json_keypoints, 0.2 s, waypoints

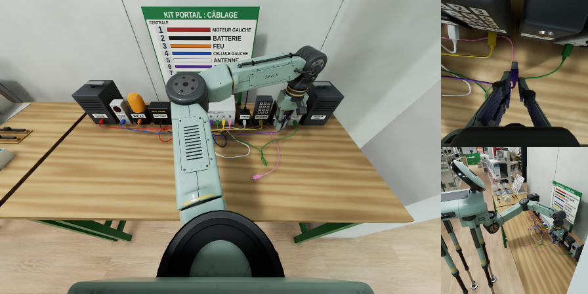R 704 -253 87, 3 1 -100, 13 -99 0, 14. Base. Head 0 50. Camera 233 0 505, 64 0 -77, 0 -100 0
{"arm": {"points": [700.6, -254.5, 207.3, 702.2, -236.7, 87.4, 706.6, -270.2, 87.3]}, "base": [0.0, 0.0, 0.000], "head": [0.001, 0.878]}

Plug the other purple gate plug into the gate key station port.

{"arm": {"points": [713.7, -277.7, 183.9, 718.4, -268.1, 64.0, 719.1, -288.0, 64.0]}, "base": [0.2, 0.0, 0.000]}
